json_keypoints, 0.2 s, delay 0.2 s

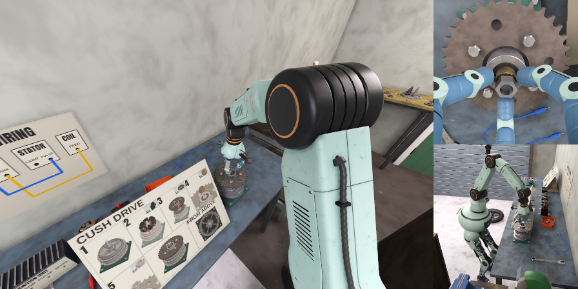R 456 -114 1009, 0 0 -100, 42 91 0, 27, tips 0 -22 147, 18 10 146, -19 10 147. Base. Camera 49 171 1534, 69 -36 -63, -46 -89 0
{"arm": {"points": [455.4, -114.5, 1128.6, 446.0, -135.3, 1008.5, 465.6, -93.0, 1008.7], "thumb": [0.0, -21.7, 146.6], "index": [18.1, 10.3, 146.3], "middle": [-18.8, 10.4, 147.0]}, "base": [0.0, 0.0, 0.000]}

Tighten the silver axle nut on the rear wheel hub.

{"arm": {"points": [455.4, -114.8, 1128.5, 463.8, -130.7, 1008.4, 448.1, -97.6, 1008.5], "thumb": [0.0, -16.7, 146.5], "index": [14.1, 8.2, 146.3], "middle": [-13.8, 7.4, 147.0]}, "base": [-0.2, 0.0, 0.000]}
